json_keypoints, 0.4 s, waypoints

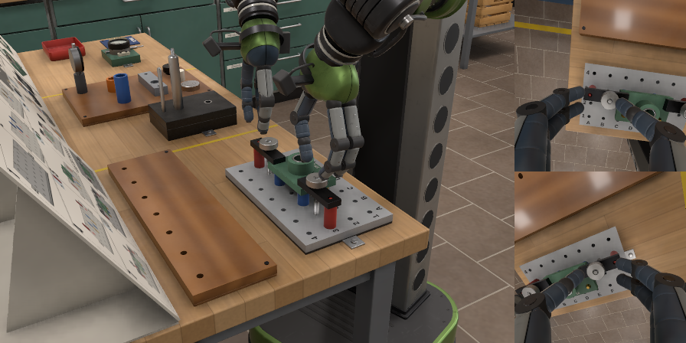R 409 62 115, 9 4 -99, -58 -81 -9, 40, tips 0 -29 146, 12 28 147, -12 28 147. L 464 224 116, 13 0 -99, -28 -96 -3, 39, tips 0 28 145, 12 -28 147, -12 -28 147. Base. Camera 1001 628 468, -63 -61 -48, -68 73 -3
{"right": {"points": [397.6, 57.7, 234.1, 426.4, 86.8, 117.3, 391.5, 37.7, 112.1], "thumb": [0.0, -29.4, 145.5], "index": [11.5, 28.1, 146.6], "middle": [-11.5, 28.2, 146.6]}, "left": {"points": [448.2, 224.7, 234.8, 456.0, 195.8, 114.9, 472.5, 252.7, 116.9], "thumb": [0.0, 28.3, 144.9], "index": [11.5, -28.0, 146.8], "middle": [-11.5, -28.2, 146.8]}, "base": [0.0, 0.0, 0.000]}

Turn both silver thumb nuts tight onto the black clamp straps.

{"right": {"points": [369.8, -14.7, 240.2, 419.3, 21.8, 132.8, 399.5, -34.1, 121.6], "thumb": [0.0, -29.5, 145.5], "index": [11.5, 28.8, 146.6], "middle": [-11.5, 27.9, 146.5]}, "left": {"points": [470.7, 285.8, 241.9, 517.0, 254.0, 131.7, 524.0, 313.1, 133.7], "thumb": [0.0, 27.9, 144.8], "index": [11.5, -28.2, 146.8], "middle": [-11.5, -28.4, 146.8]}, "base": [-0.1, 0.0, 0.000]}
